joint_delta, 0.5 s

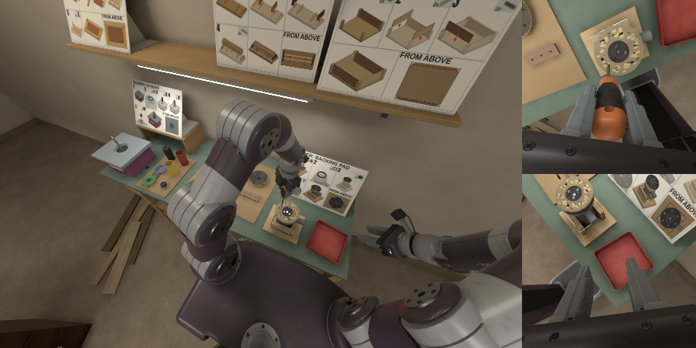R joints 33 11 26 126 65 39 27, 347 -223 362, 29 50 -81, 87 -50 0, 42. L joints -15 11 30 103 0 35 160, 399 98 363, 1 0 -100, -57 -82 -1, 33. Torso joints 969. Base. Camera 9 28 977, 55 25 -79, 42 -91 0

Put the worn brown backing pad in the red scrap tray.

R243615567358634471412500 L726419519590501473518468 B500500500
